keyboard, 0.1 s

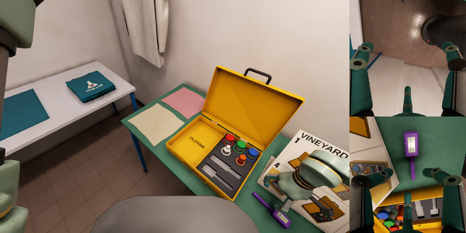R 393 607 168, 0 100 1, -100 0 -3, 70, tips 0 -43 147, 37 22 147, -37 21 147. L -454 110 220, 0 100 0, 100 0 0, 142, tips 0 82 147, 71 -41 147, -71 -41 147. Base. Head 0 46. Camera 708, 0 72 69, 100 0 0

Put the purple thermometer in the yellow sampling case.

R> d4 f8 s11 q1
